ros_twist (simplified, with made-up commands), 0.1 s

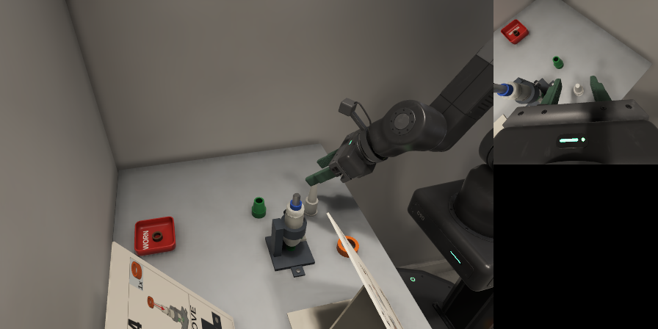R 451 -117 131, 48 -47 -74, -71 -71 0, 56. Camera 752 417 652, -20 -74 -65, -97 26 0

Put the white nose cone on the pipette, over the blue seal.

twist: {linear: {x: 0.003, y: -0.010, z: -0.035}, angular: {x: 0.01, y: 0.00, z: -0.05}}
gripper: {position: 0.056}
